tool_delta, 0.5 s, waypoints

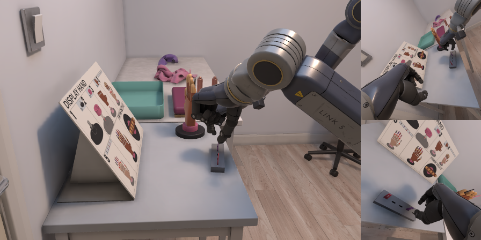R 123 411 893, -7 98 19, -98 -11 19, 7, tips 15 31 124, 15 62 126, 6 44 74, -10 40 66, -22 39 60. L 74 272 590, -10 98 17, 49 20 -85, 11, tips 15 -28 124, 15 -66 126, 6 -44 74, -10 -40 66, -21 -39 59. Base. Camera 494, 0 38 92, 100 0 0

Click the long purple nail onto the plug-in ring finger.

R505498527499502500501t499500501i500500500m500500500r500500500l500500500 L500500500500500500499t500500500i500500500m500500499l500500500 B500500500
